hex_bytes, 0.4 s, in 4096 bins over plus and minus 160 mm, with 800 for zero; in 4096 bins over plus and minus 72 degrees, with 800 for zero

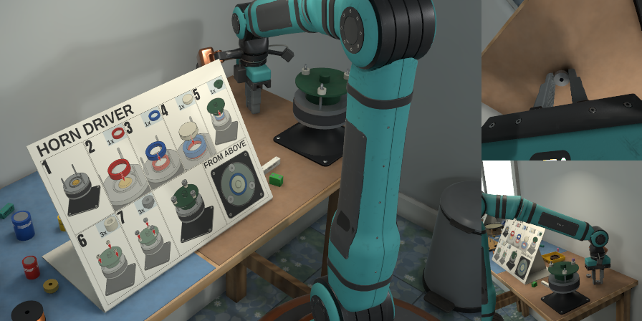R 31 804 1373, 0 100 0, 37 0 -93, 24. Base. Camera 818, 0 58 82, 100 0 0

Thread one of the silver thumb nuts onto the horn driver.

809803747800800800E27800800800
